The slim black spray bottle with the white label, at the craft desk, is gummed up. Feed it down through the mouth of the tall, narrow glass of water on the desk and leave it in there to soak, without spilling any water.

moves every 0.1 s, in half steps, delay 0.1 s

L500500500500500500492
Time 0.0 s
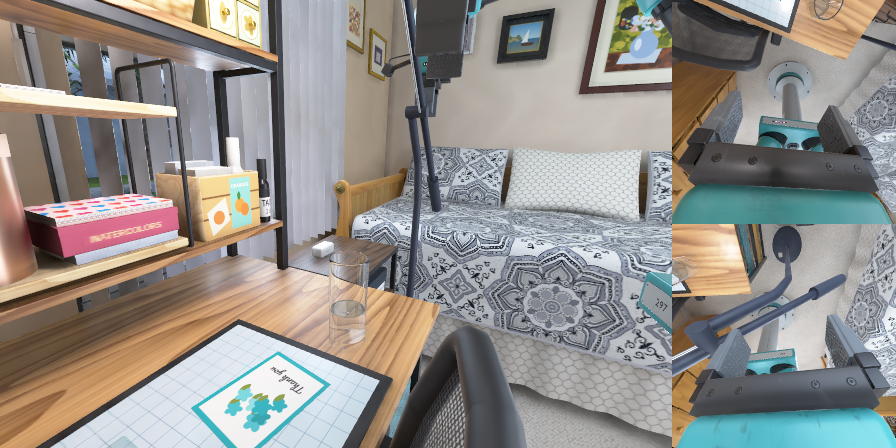C514 R554481440500600500536500593094 L529479335501600500536500593094

L496502503502500501500
L492506507505502503490
L482516515510504506500
L472524526516508509493
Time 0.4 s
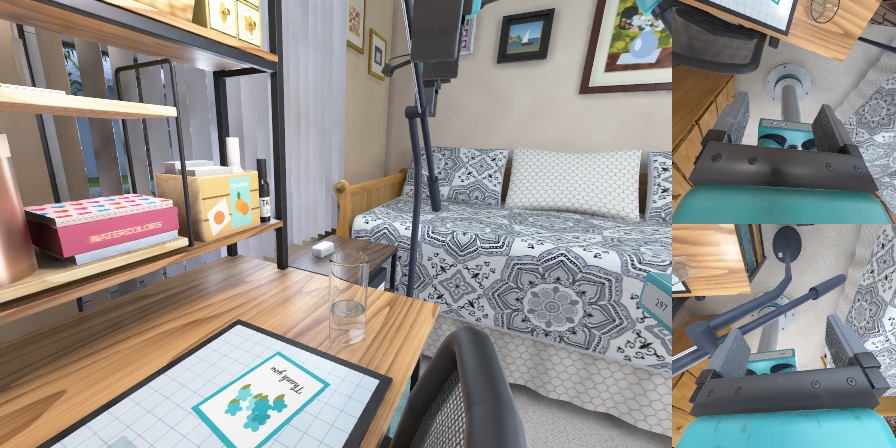C514 R554481440500600500536500593094 L527480336499600502537498593078

L462532539523510513500
L454536550527512517492
L449538559529514521500
L445536566529514523493
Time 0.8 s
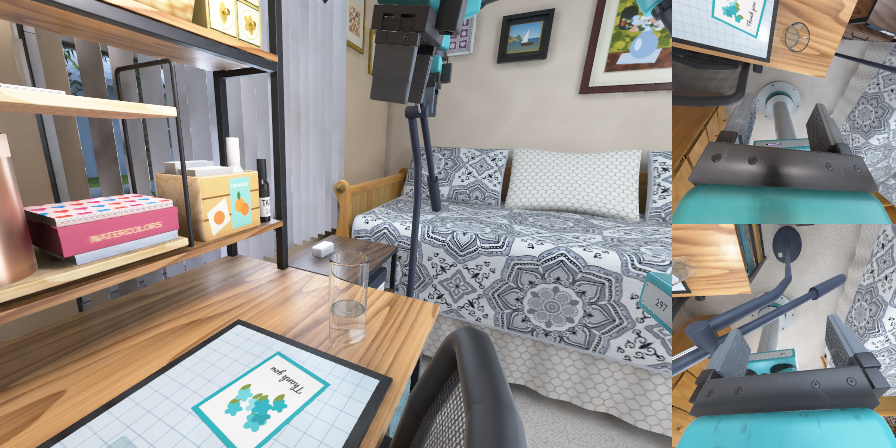C514 R554481440500600500536500593094 L519488345490598520545487588063

L445532570528514525500
L445530575528512527492
L442528580527512529500
L443524582526512528493
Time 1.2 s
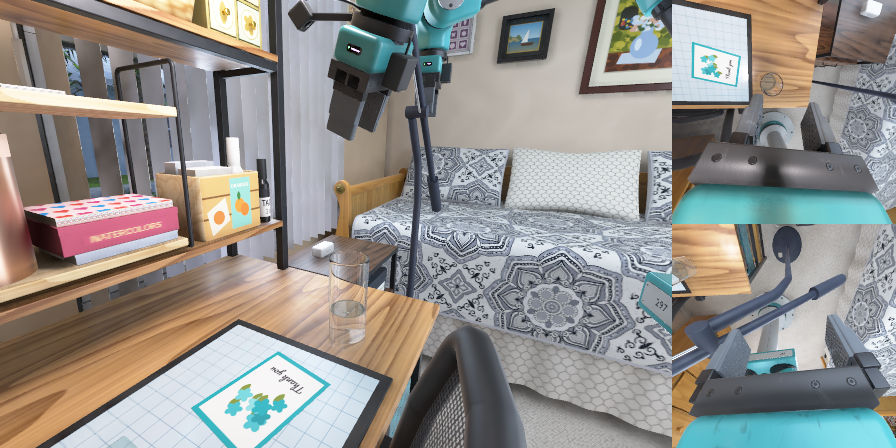C514 R554481440500600500536500593094 L507495361475588541556479580048

L442522584525510530500
L442520584524508532492
L443518585524508532500
L443516590524508532500
